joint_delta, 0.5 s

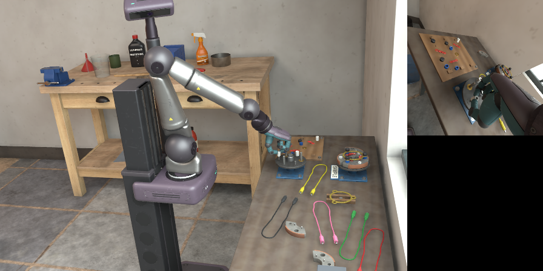R joints 95 12 109 131 5 18 -25, 404 111 66, 0 0 -100, 85 53 0, 1, tips 18 34 106, 19 56 108, 7 45 63, -10 43 56, -22 41 51. Torso joints 571. Base. Camera 662 -1427 829, -31 87 -39, 95 29 -10

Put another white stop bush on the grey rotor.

R416485412508525475478499t500503499i500496498m500500500r500500500l500500500 B500500500
